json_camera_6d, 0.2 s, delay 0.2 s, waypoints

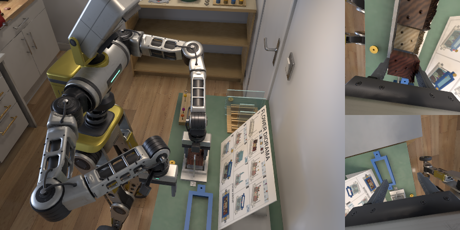R -40 243 935, 2 71 70, -99 -10 13, 78. L 97 169 1215, 2 71 71, 99 10 -12, 66. Base. Camera 1065, -2 -71 -71
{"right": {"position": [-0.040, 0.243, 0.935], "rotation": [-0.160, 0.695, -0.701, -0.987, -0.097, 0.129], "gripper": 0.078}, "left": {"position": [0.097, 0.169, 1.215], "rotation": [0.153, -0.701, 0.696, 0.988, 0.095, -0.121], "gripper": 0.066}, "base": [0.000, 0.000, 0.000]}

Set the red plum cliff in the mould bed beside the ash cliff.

{"right": {"position": [-0.040, 0.243, 0.935], "rotation": [-0.155, 0.698, -0.699, -0.988, -0.094, 0.126], "gripper": 0.078}, "left": {"position": [0.098, 0.180, 1.225], "rotation": [0.155, -0.700, 0.697, 0.988, 0.095, -0.124], "gripper": 0.050}, "base": [-0.001, 0.000, -0.001]}
